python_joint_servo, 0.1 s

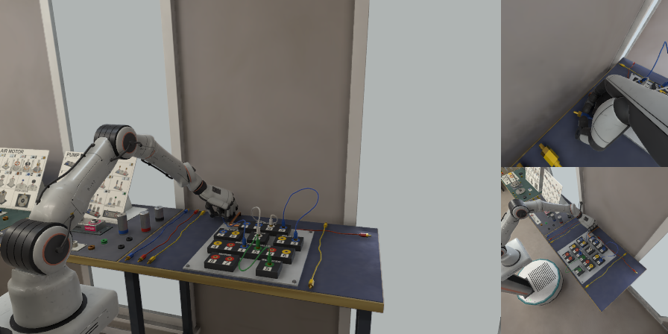R joints 4 51 74 134 -41 -54, 861 -155 848, 32 6 -94, 31 -95 5, 0, tips 25 49 154, 26 78 156, 9 62 103, -14 57 91, -30 56 83. Torso joints 500. Base. Camera -541 -717 1477, 92 28 -26, 29 -96 -2
arm.servo_j([0.077, 0.885, 1.291, 2.342, -0.724, -0.941])
arm.gripper.move(0.000)
arm.move_thumb(0.025, 0.049, 0.154)
arm.move_index(0.026, 0.078, 0.156)
arm.move_middle(0.009, 0.062, 0.103)
arm.move_ring(-0.014, 0.057, 0.091)
arm.move_little(-0.030, 0.056, 0.083)
torso.move(0.500)
base.move(0.000, 0.000, 0.000)

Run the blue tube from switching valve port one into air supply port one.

arm.servo_j([0.077, 0.885, 1.291, 2.340, -0.724, -0.940])
arm.move_thumb(0.025, 0.053, 0.153)
arm.move_index(0.027, 0.075, 0.155)
arm.move_middle(0.009, 0.062, 0.101)
arm.move_little(-0.030, 0.056, 0.082)
